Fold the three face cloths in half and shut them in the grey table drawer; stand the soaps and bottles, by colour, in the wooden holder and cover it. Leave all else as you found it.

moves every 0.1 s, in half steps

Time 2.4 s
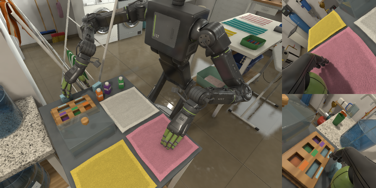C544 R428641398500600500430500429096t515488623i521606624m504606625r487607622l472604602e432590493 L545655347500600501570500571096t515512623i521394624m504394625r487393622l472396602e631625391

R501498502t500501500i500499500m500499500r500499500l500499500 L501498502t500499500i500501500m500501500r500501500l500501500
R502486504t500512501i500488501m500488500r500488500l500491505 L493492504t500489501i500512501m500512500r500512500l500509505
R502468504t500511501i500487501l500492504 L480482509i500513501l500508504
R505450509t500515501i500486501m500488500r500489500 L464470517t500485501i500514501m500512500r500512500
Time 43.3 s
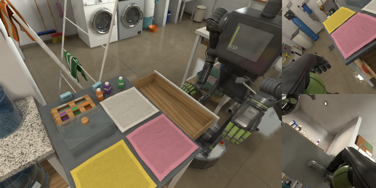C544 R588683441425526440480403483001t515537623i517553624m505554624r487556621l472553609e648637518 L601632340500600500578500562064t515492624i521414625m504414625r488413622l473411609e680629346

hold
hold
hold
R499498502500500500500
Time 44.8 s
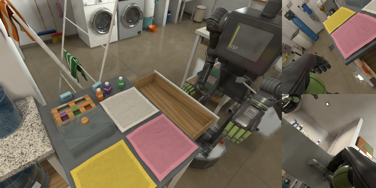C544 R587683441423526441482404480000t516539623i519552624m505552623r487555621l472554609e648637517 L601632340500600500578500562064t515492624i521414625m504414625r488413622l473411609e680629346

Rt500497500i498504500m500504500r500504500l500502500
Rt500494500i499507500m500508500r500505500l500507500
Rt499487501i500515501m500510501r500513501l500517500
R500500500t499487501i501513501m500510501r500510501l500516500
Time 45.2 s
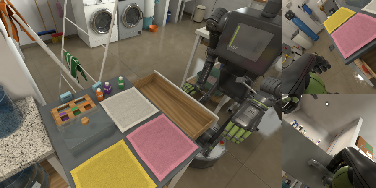C544 R587683441424526441481404481019t516529623i517563624m504562624r487564621l472565610e648637517 L601632340500600500578500562064t515492624i521414625m504414625r488413622l473411609e680629346

Rt499492501i503509501m500509501r500509500l500510500
Rt500498501l500504500
Rm500503501l500501500
Ri501501500
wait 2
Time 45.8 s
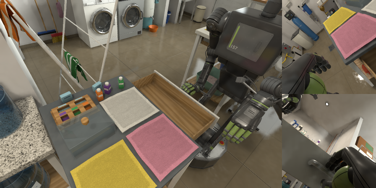C544 R587683441424526441481404481030t515524625i521569625m504569625r487570621l472572609e648637517 L601632340500600500578500562064t515492624i521414625m504414625r488413622l473411609e680629346

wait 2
R497500501495500497500
R497500501493500496500
hold
R500498500
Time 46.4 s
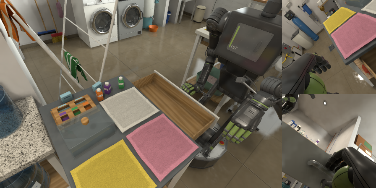C544 R587683441424526440480403484030t515524625i521569625m504569625r487570621l472572609e647637517 L601632340500600500578500562064t515492624i521414625m504414625r488413622l473411609e680629346

hold
hold
Re511498492
Re524496479
Re532496471
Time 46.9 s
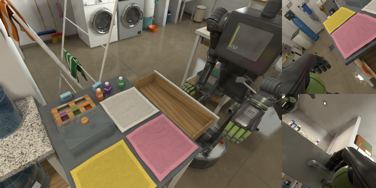C544 R587683441424526440480403484030t515524625i521569625m504569625r487570621l472572609e650637515 L601632340500600500578500562064t515492624i521414625m504414625r488413622l473411609e680629346

Rt500499500i500501500m500501500r500501500l500501500e531496469
R513492513t500487500i500513500m500513500r500513500l500513500
R536482531t500483500i500517500m500516500r500514501l500517500
R537466534m500515500r500514500
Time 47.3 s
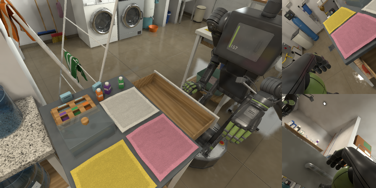C544 R592681445424526440480403484055t515512625i521582625m504582626r487582622l472586610e657634513 L601632340500600500578500562064t515492624i521414625m504414625r488413622l473411609e680629346

R519446521501500498500
R501424507502500496500
R491404500503500495500
R487406496504498496500
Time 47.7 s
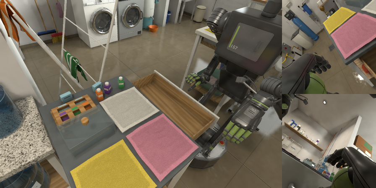C544 R592663446426530440477404482064t515507625i521586625m504586626r487586621l472589609e665623521 L601632340500600500578500562064t515492624i521414625m504414625r488413622l473411609e680629346

R483418494504498496500
R473434487503498495500 L496498500
R459446475503498495500 L494498499
R444458461505496494500 L491500500
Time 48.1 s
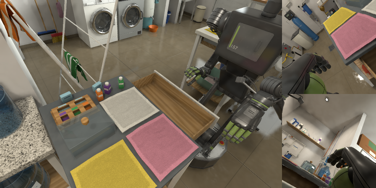C544 R587651443428534440473406479064t515507625i521586625m504586626r487586621l472589609e667617525 L601632340500600500578500562064t515492624i521414625m504414625r488413622l473411609e680629346

R432462448505496494500 L487500498500502500500
R426466438505496494500 L484498496
R423472435505494494500 L482498496
R424478433509494491500 L481498497
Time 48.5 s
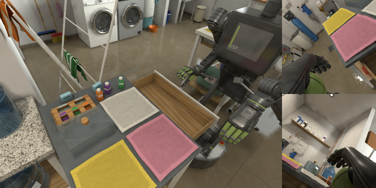C544 R570644428433541439469409472064t515507625i521586625m504586626r487587621l472589609e660628520 L597632339500600500579500561064t515492624i521414625m504414625r488413622l473411609e677629346

R430484434511496487500 L479498496500502500500
R436486432514496485500 L475500492502504501500
R440486428519496480500 L470502489502504501500
R444486425522496478500e429556422 L462504486502504501500
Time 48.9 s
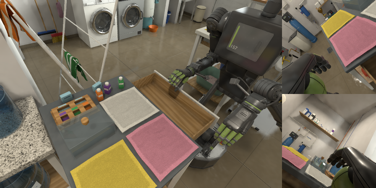C544 R558642415440555442461416462064t515507625i521586625m504586626r487587621l472589609e648641507 L592632338500600501580500560064t515492624i521414625m504414625r488413622l473411609e673628345

R444488423523496476500e403554425 L457506483502506501500
R443490422522496478500e378546430 L452506480
R447492422522496478500e359532434 L450506479501504503500
R451492424524498479500e354516434 L448508479501506503500
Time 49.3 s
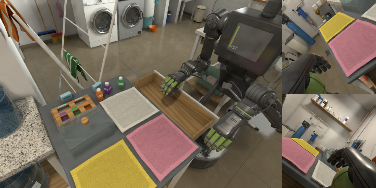C544 R547641398452573451449432448064t515507625i521586625m504586626r487587621l472589609e623650492 L582634333499600502582499557064t515492624i521414625m504414625r488413622l473411609e667626345

R453492425524498479500e367500422 L447508480
R454494426523496476500e371484422 L449510481501504503500
R458496432521496475500e373468432 L453510483501504503500
R459498435521496475500e377456437 L452514485503504504500
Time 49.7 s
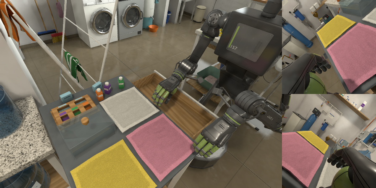C544 R537641382468588465440452436064t515507625i521586625m504586626r487587621l472589609e594647476 L570637329499600503584499554064t515492624i521414625m504414625r488413622l473411609e659624345

R461502436520496474500e387444439 L449516486503504504500
R462508437520496474500e400436441 L449520486501504503500
R461510438520496474500e411430442 L448524488500506504500
R465514440520496474500e425424440 L446530487500506504500
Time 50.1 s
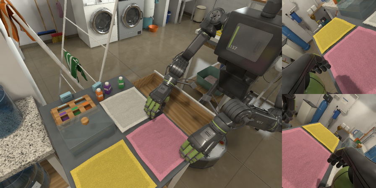C544 R528644367489598481434479428064t515507625i521586625m504586626r487587621l472589609e572634463 L557643325497600505587500550064t515492624i521414625m504414625r488413622l473411609e651621347

R468518439520494474500e436418437 L445530488503504504500
R472516448515496479500e457426438 L451526491503502504500
R480512463513498484500 L463520493501502503500
R491506478507498490500 L479510496
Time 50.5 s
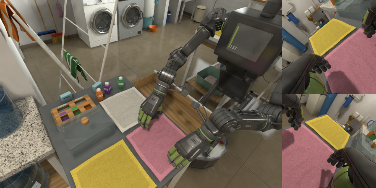C544 R522647357505600493434498425064t515507625i521586625m504586626r487587621l472589609e563619450 L547649323495600507588501548064t515492624i521414625m504414625r488413622l473411609e643618350

hold
L503498504499500502500
hold
L502498501
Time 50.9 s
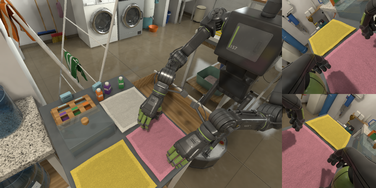C544 R522647357506600493434498425064t515507625i521586625m504586626r487587621l472589609e563618448 L547649323494600507588502548064t515492624i521414625m504414625r488413622l473411609e643618350

hold
hold
R504498502
hold
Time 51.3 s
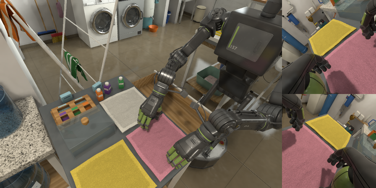C544 R523648357506600493434498425064t515507625i521586625m504586626r487587621l472589609e563618449 L547649323494600507588502548064t515492624i521414625m504414625r488413622l473411609e643618350

hold
hold
R500502500 L502502501
R498506499 L502506501
R496512500 L501510503
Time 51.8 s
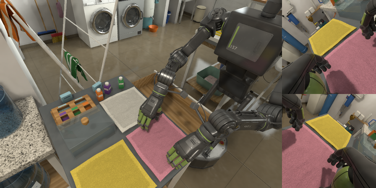C544 R522649357506600493434498425064t515507625i521586625m504586626r487587621l472589609e563618448 L547650322495600507588501548064t515492624i521414625m504414625r488413622l473411609e643618350

R494516499 L499514502
R493520496 L499514502
R493518496 L499514502
R496514498 L501512503
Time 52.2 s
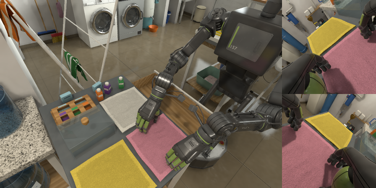C544 R520653356506600493434498425064t515507625i521586625m504586626r487587621l472589609e563618447 L546653322495600507588501548064t515492624i521414625m504414625r488413622l473411609e643619351

R498508499 L501508503
hold
R501498503 L502498501
R501498503
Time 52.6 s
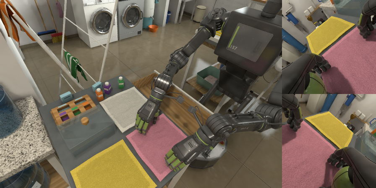C544 R520654355506600493434498425064t515507625i521586625m504586626r487587621l472589609e564618447 L546655322495600507588501548064t515492624i521414625m504414625r488413622l473411609e643619351

hold
hold
R502500501 L501500503
R502502501 L501502503
R501504503 L501504503
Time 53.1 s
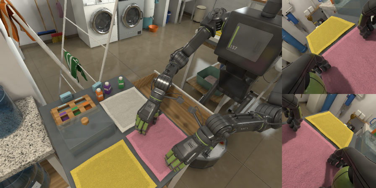C544 R520655355506600493434498425064t515507625i521586625m504586626r487587621l472589609e564618447 L546655322495600507588502548064t515492624i521414625m504414625r488413622l473411609e643619351

R503504504 L501504503
R504504502 L501504503
R502502501 L501502503
R502504501 L503504504
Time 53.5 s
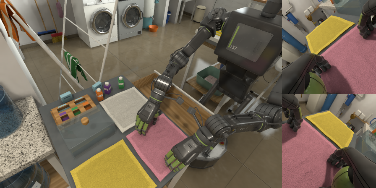C544 R520656355505600493434498425064t515507625i521586625m504587625r487587621l472589609e564618447 L546656323494600507588502548064t515492624i521414625m504414625r488413622l473411609e643619352

L501504503
R504504502 L501506503
Rm499500500
Lt501500500
Rm500499500
R501504503
hold
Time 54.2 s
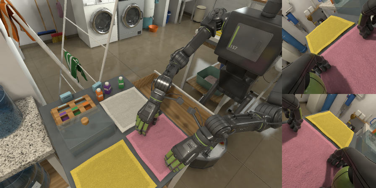C544 R520656355505600493434498425065t515507624i521586625m504587625r487587621l472589609e564618447 L546657323494600507588502548064t515493624i521414625m504414625r488413622l473411609e643619352

Rt501505500i500494500m500495500r500495500l500497500 Lt501495500i500505500m500505500r500505500l500506500
hold
R501506503r500495500l500497500 Lr500505500l500505500
Ri500495500m500495500r500495500l500497499 Lt500495500i500505500m500505500r500505500l500505500
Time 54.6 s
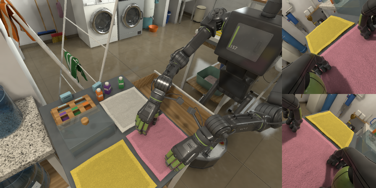C544 R520656355505600493434498425060t515507624i521581625m504584625r487582621l472585610e564618447 L546657323494600507588502548060t514492624i521418625m504416625r488418622l473417609e643619352

Ri500495500r500495500l500496500 Li500505500m500505500r500505500l500506500
Ri500495500m500495500r500495500l500496500 L502508501t501494500i500505500r500505500
Rt500501500i500495500m500495500r500495500l500495500 Lt501499500i500505500m500505500r500505500l500505500
R503508504i501496500m500495500r500495500 L504506502i500505500m500505500r500505500l500505500
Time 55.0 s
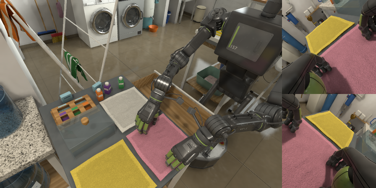C544 R520656355505600493434498425057t515507624i521575625m504582626r487575621l473579609e564618446 L546657323494600507588502548058t514493624i521424626m504418625r488424622l473424609e643619352

Ri501496500m500495500r500495500l500496500 Li500505500r500505500l500505500
R503506504t500501500i500496500m500495500r500495500l500495500 Li500506500m500501500r500505500l500505500
Ri500496500m500495500r500495500l500495500 Li500506500r500505500l500505500
R503508504i500496500m500499500r500495500l500496500 Li500506500r500505500l500505500
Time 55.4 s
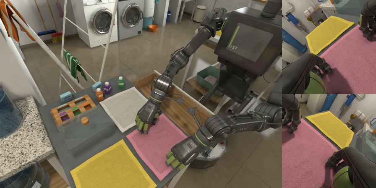C544 R520656355505600492434498425055t514506624i521570625m503581626r487570621l473574609e564618447 L546657323494600507588502548055t514493624i521430626m504418625r488430622l473430609e643619352

Ri500496500r500495500l500495500 Li500506500r500505500l500505500
Ri500496500r500495500l500495500 L504508502i500506500r500505500l500505500
Ri500496500r500495500l500495500 Li500507500m500501500r500505500l500505500
Ri500495500r500495500l500495500 Li500507499r500505500l500505500
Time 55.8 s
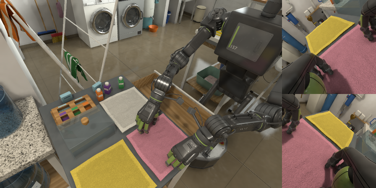C544 R520656355505600492434498425053t514506624i521566625m503582626r487564622l473568609e564618446 L546657323494600507588502548052t514493624i521435626m504418625r488436622l472436609e643619352

Ri500495500r500495500l500495500 Li500508499r500505500l500505500
Ri500495500r500495500l500495500 Li500508499r500505500l500505500
Ri500494500r500495500l500495500 Lr500506500l500505500
Ri500494500r500495500l500495500 Li500506500r500506500l500505500
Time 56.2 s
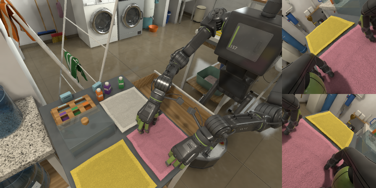C544 R520656355505600492434498425051t514506624i521563626m503581625r487559622l473563609e564618446 L546657323494600507588502548048t514493624i521442626m504418625r488441622l472442609e643619352

Ri500493500r500495500l500495500 Li500506500r500506500l500505500
Ri500492499r500494500l500495500 Li500507499r500506500l500505500
Ri500491499r500494500l500495500 Li500508498r500506500l500505500
Rt501512500i499492498m500498500r500508500l500506500 L504506504i500508498r500506499l500505500
